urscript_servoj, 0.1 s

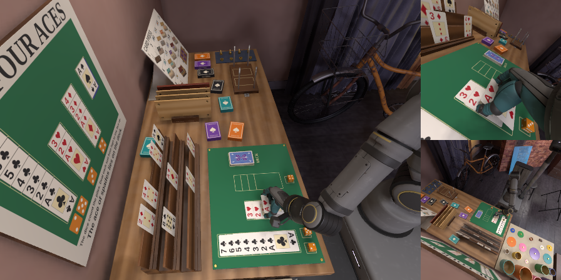R joints 45 18 61 136 104 -59 -13, 408 -38 860, 34 0 -94, 1 -100 0, 28, tips 13 11 105, 13 66 106, 5 37 58. Torso joints 494. Base. Camera 560 235 1524, 1 -64 -77, -100 4 -4
servoj([0.7895, 0.3208, 1.0710, 2.3760, 1.8225, -1.0370, -0.2285])
rq_move(166)
set_thumb([0.013, 0.011, 0.105])
set_index([0.013, 0.066, 0.106])
set_middle([0.005, 0.037, 0.058])
set_torso([0.494])
set_base([0.000, 0.000, 0.0000])

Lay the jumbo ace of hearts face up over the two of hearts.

servoj([0.7601, 0.3681, 1.0381, 2.3907, 1.7932, -1.0556, -0.2047])
rq_move(213)
set_thumb([0.014, 0.015, 0.105])
set_index([0.013, 0.063, 0.105])
